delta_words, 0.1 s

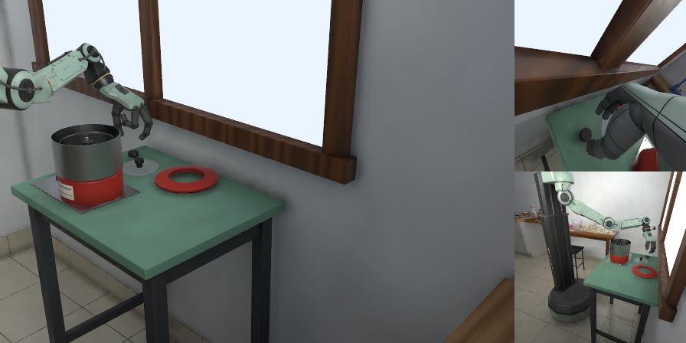R -384 583 1677, 0 100 0, 98 0 -22, 56, tips 19 18 149, 31 94 150, 9 94 150, -13 48 80. Base. Camera 665, 1 39 92, 100 -1 0

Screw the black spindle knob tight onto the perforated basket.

R down 20 open 1t500500500i500500500m500500500r500500500 B500500500
